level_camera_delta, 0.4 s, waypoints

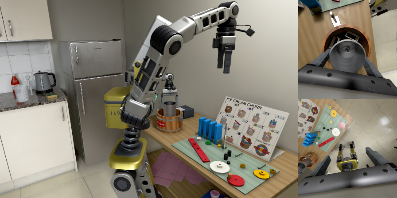R 292 137 825, 0 100 0, -13 0 -99, 110. L 146 521 1495, 2 98 -18, -100 0 -8, 95. Base. Camera 712, -1 30 95, 100 2 0

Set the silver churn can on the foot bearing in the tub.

R500500500 L499535501499500499490 B500500500
